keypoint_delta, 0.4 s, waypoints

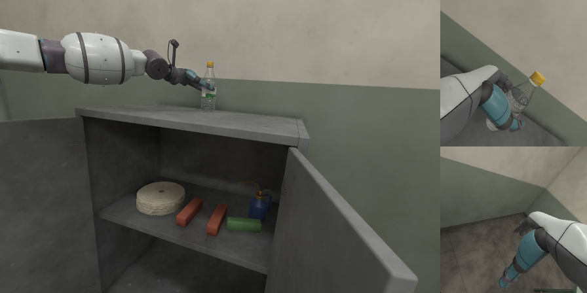R 370 -222 18, 0 100 0, 97 0 25, 119, tips 21 -14 152, 30 130 154, 6 130 155. L -51 -17 909, 91 37 17, 18 1 -98, 75, tips 21 -10 153, 29 -106 155, 5 -106 154. Camera 986, 2 26 97, 100 -7 0

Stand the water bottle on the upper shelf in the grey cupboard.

R500500500 L500500500496500522504500477t500487500i500512500m500512500
